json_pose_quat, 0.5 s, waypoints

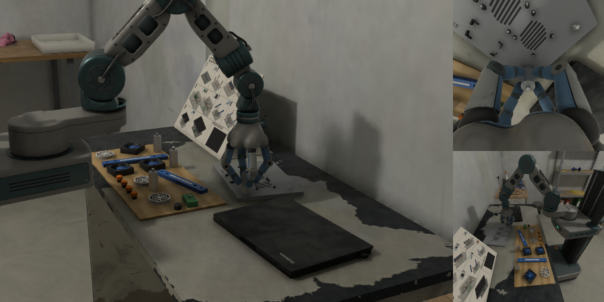R 559 -146 56, 0 -1 -100, -33 -94 1, 27, tips 0 -23 156, 23 0 156, 0 23 156, -23 0 156. Base. Camera -309 -1392 641, 51 80 -32, 84 -54 1
{"arm": {"position": [0.559, -0.146, 0.056], "rotation": [0.003, 0.986, -0.170, 0.000], "gripper": 0.027, "thumb": [0.000, -0.023, 0.156], "index": [0.023, 0.000, 0.156], "middle": [0.000, 0.023, 0.156], "ring": [-0.023, 0.000, 0.156]}, "base": [0.000, 0.000, 0.000]}

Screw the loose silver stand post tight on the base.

{"arm": {"rotation": [0.000, 0.935, 0.354, 0.001], "index": [0.022, 0.000, 0.156], "ring": [-0.022, 0.000, 0.156]}}
